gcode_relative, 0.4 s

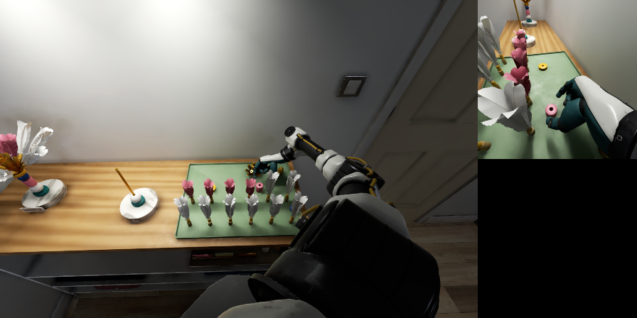R 349 -515 875, -11 52 -84, 98 21 0, 32, tips 15 14 125, 15 79 125, 7 43 74, -10 41 66, -22 39 59. Base. Head -46 46. Camera 47 -65 1551, 49 -50 -72, -72 -70 0

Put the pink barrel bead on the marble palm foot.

G91 G1 X1.0 Y2.1 Z-13.1 A-0.2 B-0.2 C0.0 S23.1
M100 (thumb) -0.1 4.9 -0.5
M100 (index) -0.1 -4.6 0.2
M100 (middle) 0.0 0.0 -1.1
M100 (ring) 0.0 0.0 -1.1
M100 (little) 0.0 0.9 -0.4
